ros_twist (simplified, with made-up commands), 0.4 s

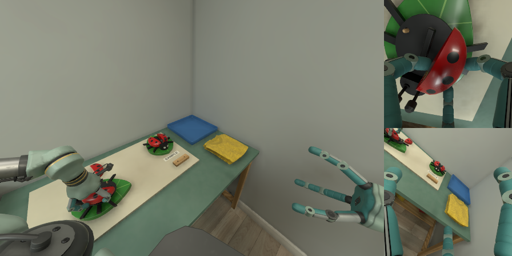R 426 -118 292, 23 97 -12, 96 -20 18, 142, tips 0 -82 147, 71 41 147, -71 41 147. L 177 512 74, 8 9 -99, 33 -94 -6, 52, tips 0 34 137, 31 -17 136, -29 -16 136. Base. Camera 102 43 584, 75 40 -53, 47 -88 0

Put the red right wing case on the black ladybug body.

right_twist: {linear: {x: 0.000, y: 0.000, z: 0.000}, angular: {x: 0.00, y: 0.00, z: 0.00}}
right_gripper: {position: 0.142}
right_thumb: {thumb_x: 0.000, thumb_y: 0.000, thumb_z: 0.000}
right_index: {index_x: 0.000, index_y: 0.000, index_z: 0.000}
right_middle: {middle_x: 0.000, middle_y: 0.000, middle_z: 0.000}
left_twist: {linear: {x: -0.001, y: 0.002, z: -0.019}, angular: {x: 0.01, y: -0.02, z: 0.02}}
left_gripper: {position: 0.037}
left_thumb: {thumb_x: 0.000, thumb_y: 0.000, thumb_z: 0.000}
left_index: {index_x: 0.000, index_y: 0.000, index_z: 0.000}
left_middle: {middle_x: 0.000, middle_y: 0.000, middle_z: 0.000}
cmd_vel: {linear: {x: 0.000, y: 0.000}, angular: {z: 0.000}}
